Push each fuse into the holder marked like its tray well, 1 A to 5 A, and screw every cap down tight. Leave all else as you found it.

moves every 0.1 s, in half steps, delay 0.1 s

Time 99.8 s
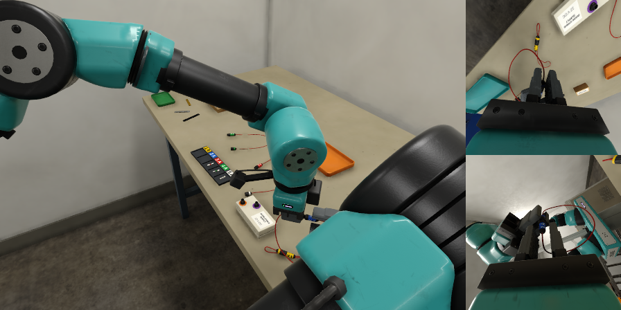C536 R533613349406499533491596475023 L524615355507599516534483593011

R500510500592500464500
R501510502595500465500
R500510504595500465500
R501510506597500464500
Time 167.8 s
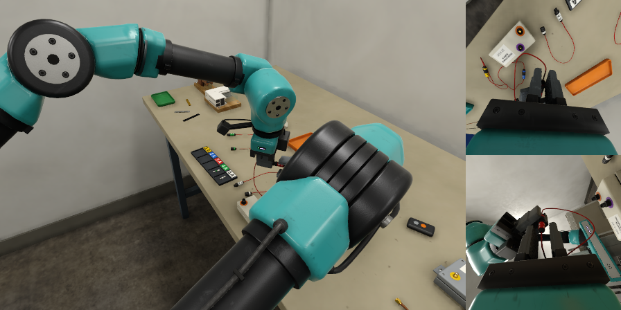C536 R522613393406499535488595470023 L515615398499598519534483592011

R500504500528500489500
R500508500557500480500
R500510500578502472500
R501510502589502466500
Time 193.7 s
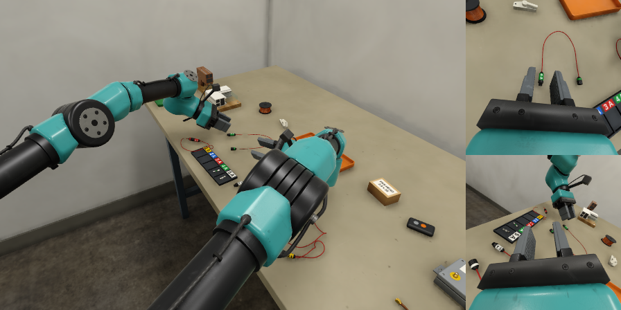C536 R511627433416500554547450573033 L491639486584554500501500400029

L512518498500498500500
L513522499
L509524500
L504524500
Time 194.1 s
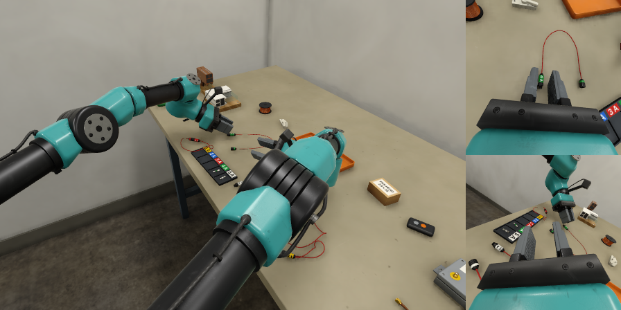C536 R511627433416500554547450573033 L493642486584554501501500400021

L503516501
L502512499
hold
hold
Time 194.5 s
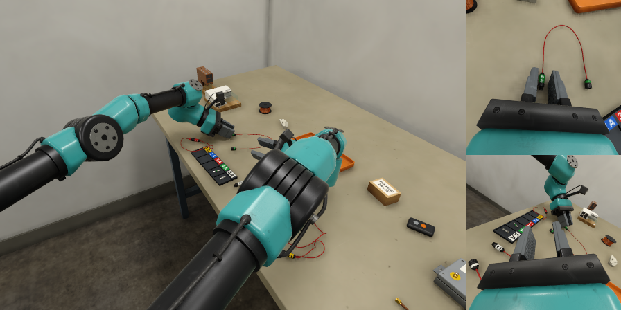C536 R511627433416500554547450573033 L494646485584554501501500400021

L498500501500500500479
hold
hold
hold
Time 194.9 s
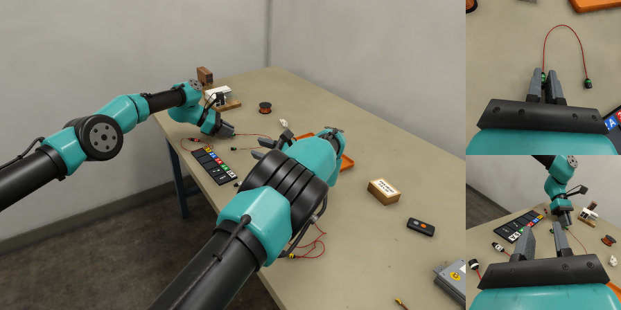C536 R511627433416500554547450573033 L493646486584554501501500400011

hold
hold
hold
hold
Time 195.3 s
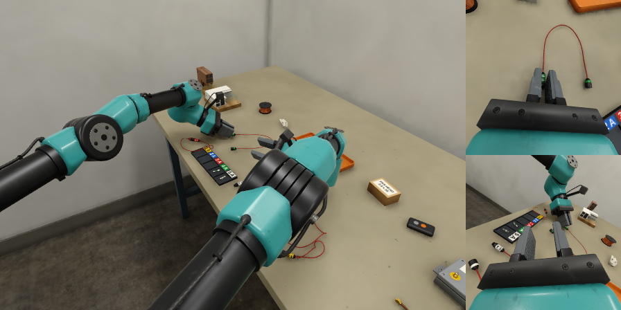C536 R511627433416500554547450573033 L493646486584554501501500400010

L502492499
L502484499
L503470485504506500500
L507462467506512499500
L510454440512522498500
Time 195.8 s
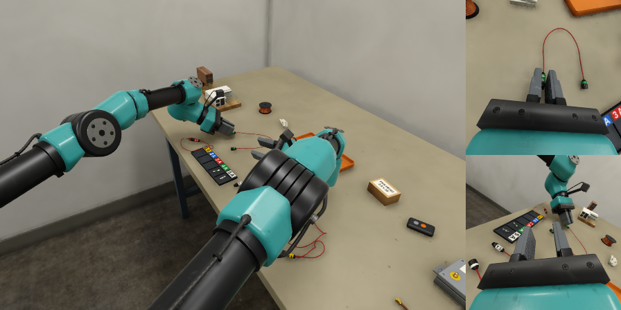C536 R511627433416500554547450573033 L494643484584554500500501400010

L514458414519532496500
L515456400523536492500
L517458392526538490500
L517458392530538488500
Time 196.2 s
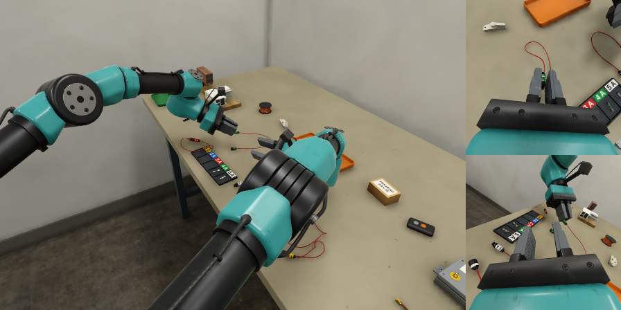C536 R512627433416500554547450573033 L497633467585552490479515403010

L520460393532536487500
L520464400530532488500
L522466408527528487500
L522478428519520489500
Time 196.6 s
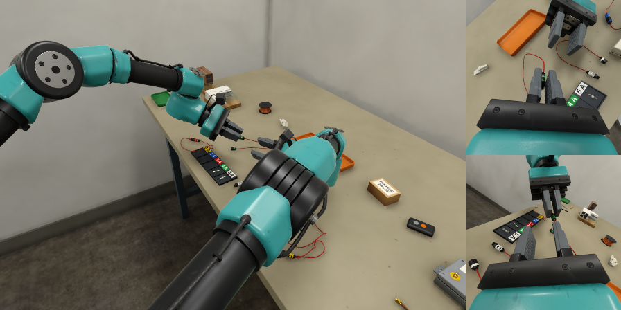C536 R511627433416500554547450573033 L501624444586548480459540418010

L524490452510512494500
L519498473505506497500
L514500488
L507502496
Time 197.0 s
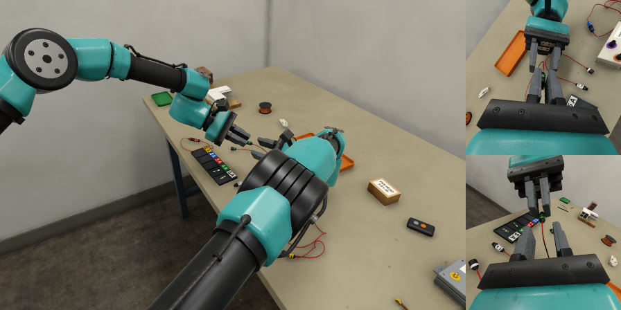C536 R511627433416500554547450573033 L506621432586545476453550427010

hold
L500500500
hold
hold
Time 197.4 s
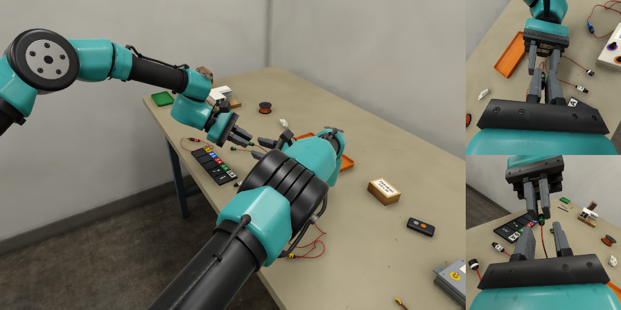C536 R511627433416500554547450573033 L507621432586545476453550427010

hold
hold
hold
hold
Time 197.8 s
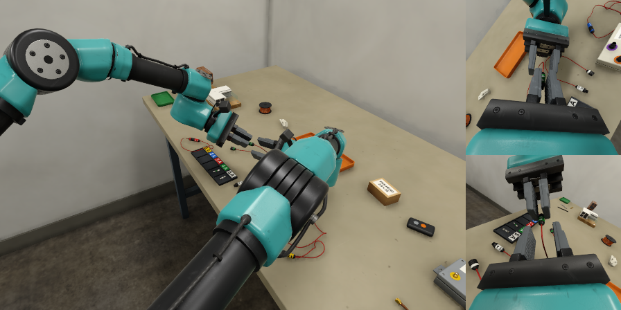C536 R511627433416500554547450573033 L506621432586545476453550427010

hold
hold
hold
hold
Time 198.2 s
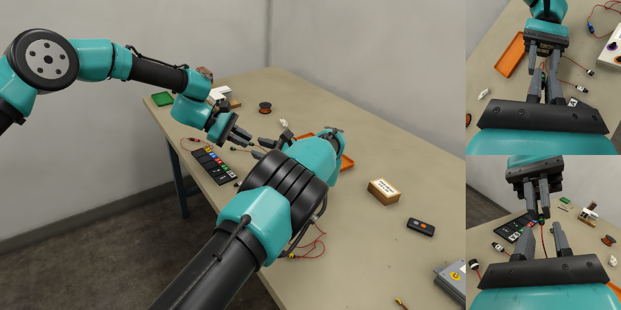C536 R511627433416500554547450573033 L506621432586545476453550427010

hold
hold
R498498501499500498488
R497498502
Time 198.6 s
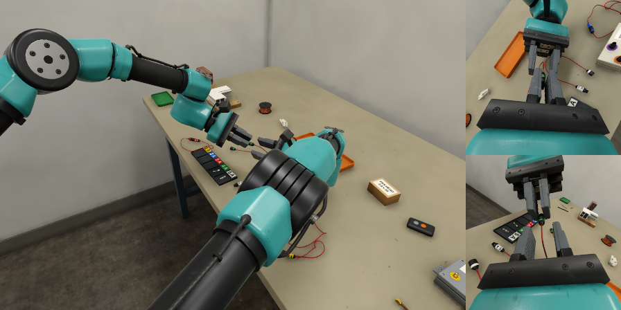C536 R511627433416500554547450573033 L506621432586545476453550427010

R493498504499498498500
R491500505499498498500
R490498506499498498500
R491500505
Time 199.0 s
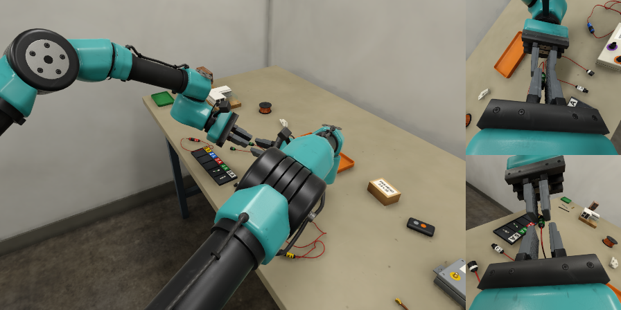C536 R510627433416501554546450573021 L506621432586545476453550427010

R493500504499500498500
hold
R498500501
hold
